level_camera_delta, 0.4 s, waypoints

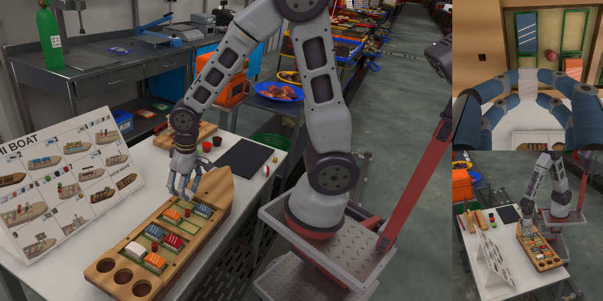R -69 579 699, 1 100 1, -48 1 -88, 21, tips 18 -17 146, 18 19 146, -18 19 146, -18 -18 146. Base. Camera 1507, 5 52 85, 100 -10 0

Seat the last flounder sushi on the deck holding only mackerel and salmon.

R503521498498496501485t500505498i500493498m500494498r500506498 B500500500
